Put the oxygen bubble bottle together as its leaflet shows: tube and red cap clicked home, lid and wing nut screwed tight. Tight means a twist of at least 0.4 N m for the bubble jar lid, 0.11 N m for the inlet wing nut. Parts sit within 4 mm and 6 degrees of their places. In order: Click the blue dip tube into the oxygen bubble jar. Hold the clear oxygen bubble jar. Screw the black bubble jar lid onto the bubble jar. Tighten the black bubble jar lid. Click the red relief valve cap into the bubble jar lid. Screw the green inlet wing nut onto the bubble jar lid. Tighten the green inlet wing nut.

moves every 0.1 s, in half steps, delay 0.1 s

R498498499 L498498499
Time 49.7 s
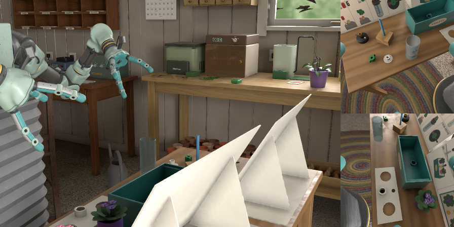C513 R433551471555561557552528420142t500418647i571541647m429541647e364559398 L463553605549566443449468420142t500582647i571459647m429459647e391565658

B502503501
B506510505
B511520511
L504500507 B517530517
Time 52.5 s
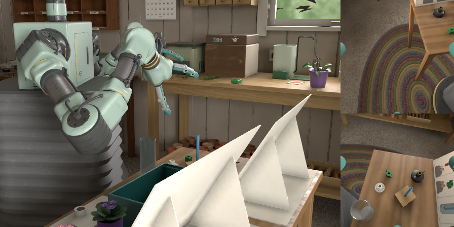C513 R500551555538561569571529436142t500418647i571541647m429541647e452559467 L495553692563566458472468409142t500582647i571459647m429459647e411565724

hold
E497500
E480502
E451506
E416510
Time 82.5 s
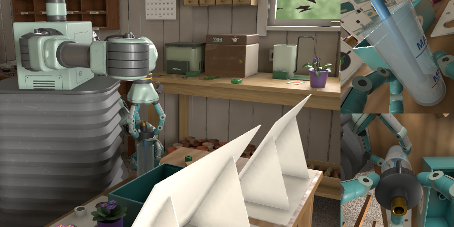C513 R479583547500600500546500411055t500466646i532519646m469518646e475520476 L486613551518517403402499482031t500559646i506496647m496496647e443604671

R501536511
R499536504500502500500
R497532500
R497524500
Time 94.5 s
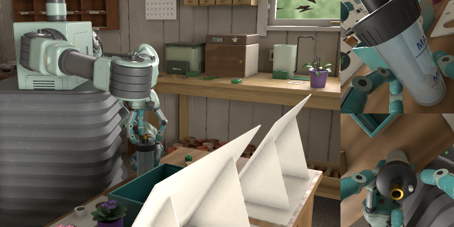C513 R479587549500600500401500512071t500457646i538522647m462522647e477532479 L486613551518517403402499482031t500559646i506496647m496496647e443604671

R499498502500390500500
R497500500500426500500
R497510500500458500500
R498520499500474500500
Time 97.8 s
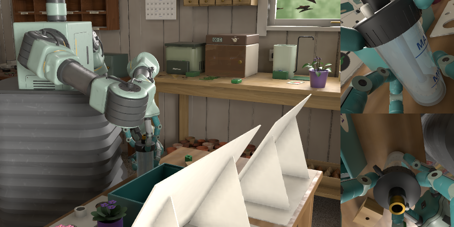C513 R479594548500600500474500597055t500464646i531518646m470518646e473547480 L486613551517517403402499482031t500559646i506496647m496496647e443604671

R496498502499542502500e502502504
R497498503499544502500e504494501
R497500503500544500500i467484484m528478484
R499500502500544500500
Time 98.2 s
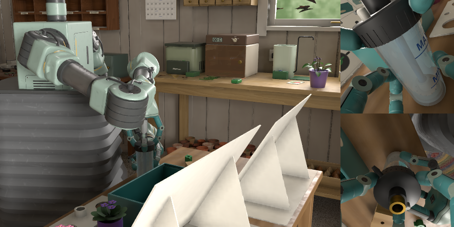C513 R479594549500600500499500600055t500464646i532516646m472519646e473548480 L486613551517517403402499483031t500559646i506496647m496496647e444603671

R497500500500544500500
R497500500500536500500i465486484m527477485
R497500503500528500500
R499498502500490500500i463488484m525476486 L499498502500500500500
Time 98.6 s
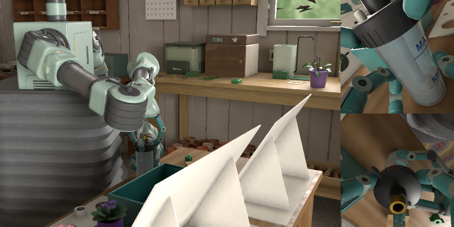C513 R479594548500600500522500598055t500464646i534515646m473519645e473549481 L486613551516517403401499483031t500558646i506496648m496496647e444603671

hold
Lt500468496
hold
hold
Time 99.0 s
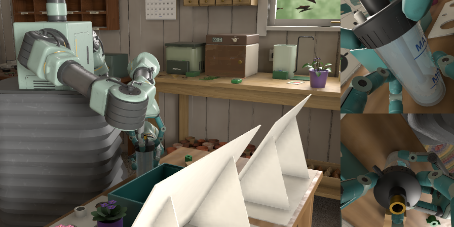C513 R480594548500600500515500599055t500464646i532518646m471518646e473549480 L486613551515517403401499485031t500558646i506496648m496495647e445603671

R499496502t500515495i479492493m516487493
R499494502t500501500i498499500m502499500
R499492502t500499500i501501500m499500500
R499486502t500498500i502502500m498500500
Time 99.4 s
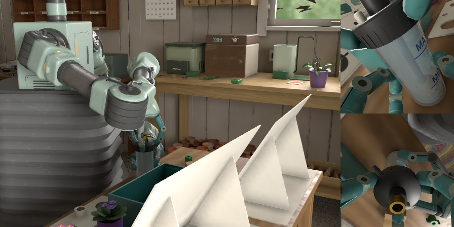C513 R480593548500600500515500599058t500463646i534517647m470519646e473549480 L486613551515517403401499484031t500558646i506496648m496495647e445603671

R497472500t500497500i502502500m497500500
R497456500t500496500i503503500m494502500
R497446500
R499444502
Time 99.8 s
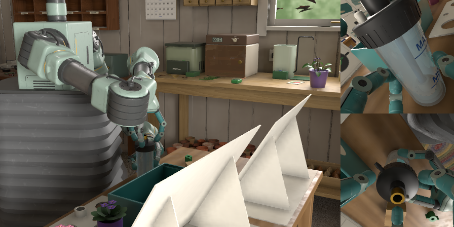C513 R479589548500600500516500599065t500459647i536520647m466520646e474546481 L486613551516517403401499484031t500558646i506496648m496495647e445603671

R499458502
hold
hold
hold
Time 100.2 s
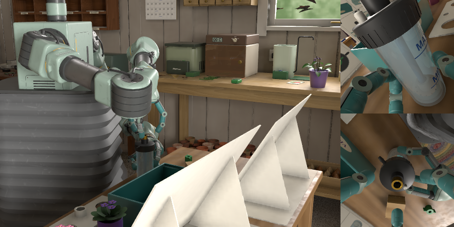C513 R480582548500600500516500599069t500458646i537521646m463521646e476542481 L486613551516517403401499483031t500558646i506496648m496495647e444603671

R495480488t500504500i496498500m503498500
R489466470t500512500i489494500m510494500
R479468425500498500500t500512500m510494500
R467488387t500512500i489494500m510494500
R458504353500496500500t500512500i489494500m510494500
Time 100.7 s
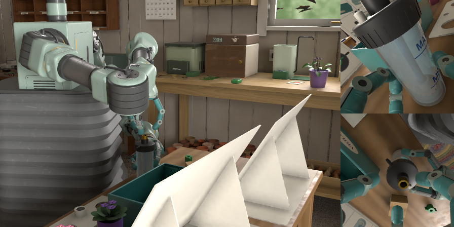C513 R478578544500600500515500599051t500467647i530517647m470517646e473539477 L486613551516517403401499483031t500558646i506496648m496495647e444603671

R454510342500496500500t500511500i490494500m510494500
R455510341t500503499i496498499m504498499 L497500500
R456512344497496500500t500511496i486492494m514492494 L497504500
R456510344497496500500t500501500i498499500m502499500 L499506502
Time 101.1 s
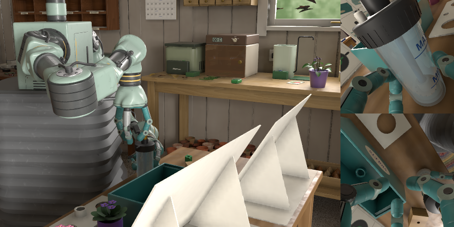C513 R471580517500600501513499599027t500479646i519511647m480511646e444534454 L486613551516517403401499483031t500558646i506496648m496495647e444603671

R454510342t500509497i489494495m511494495 L499508502
R455510341500496500500t500498502i503502503m497502503
R455510341500496500500t500504499i495497498m505497498
R457510342498496499500t500510495i488493493m512493493
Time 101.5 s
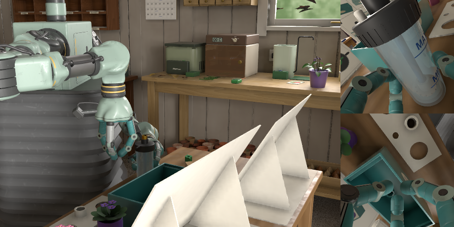C513 R464582489500600500511500599011t500486644i511506643m488507643e410523445 L486613551516516403401498483031t500558646i506496648m496495647e445603671

R457510342498496499500t500497501i504502502m497502502e392444514
R456510344498496499500
R454510342498496499500
R454510342497496500500i504503502
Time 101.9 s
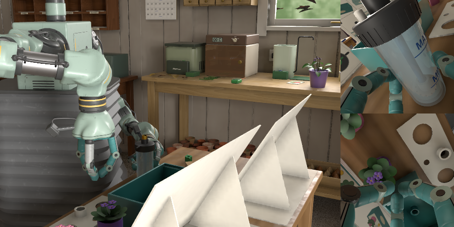C513 R456585461500600501508499600012t500485645i512506645m488507645e389512447 L486613551516516403401498483031t500558646i506496648m496496647e445603671

R455510341497496500500
R457510342499496502500
R456514344500496500500e504506498
R458532351498496499500e519520493
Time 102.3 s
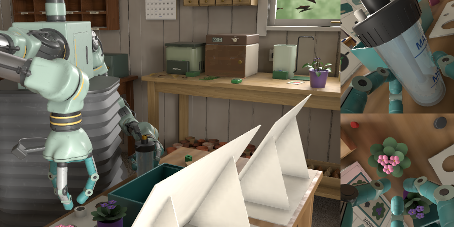C513 R449587433500600501506499600020t500482646i516509647m484509646e383508448 L486613551516516403401498483031t500558646i506496648m496496647e445603671

R460556363498496499500e537534487
R471594398497496500500e548544486
R481618435497496500500
R493616471
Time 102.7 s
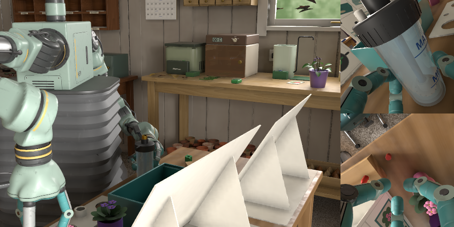C513 R442596409500600501504499600020t500482646i516509647m484509646e388512447 L486613551516516403401498483031t500558646i506496648m496496647e445603671

R496590489
R497552500
hold
hold
